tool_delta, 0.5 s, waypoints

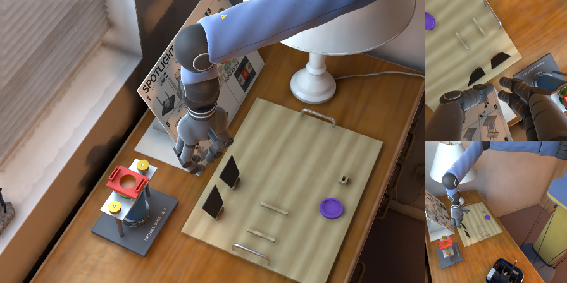R -36 1299 884, 1 100 -1, -90 0 -43, 8, tips 0 -15 174, 15 16 176, -15 15 177. Base. Camera 2222, -1 81 58, 100 1 0

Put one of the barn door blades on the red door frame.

R479455526501500587510t500494503i500504502m500505502 B500500500
